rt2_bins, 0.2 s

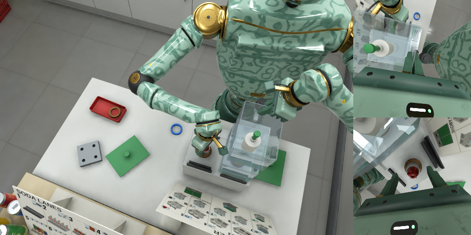R 409 -190 975, 3 7 -100, 84 -55 -1, 74. L 340 -38 1177, -7 -38 -92, -99 17 0, 3. Base. Camera 719 -231 1869, -42 -9 -90, -15 99 -3

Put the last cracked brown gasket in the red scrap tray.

0 128 126 111 128 126 128 92 128 129 129 126 127 128 255 128 128 128
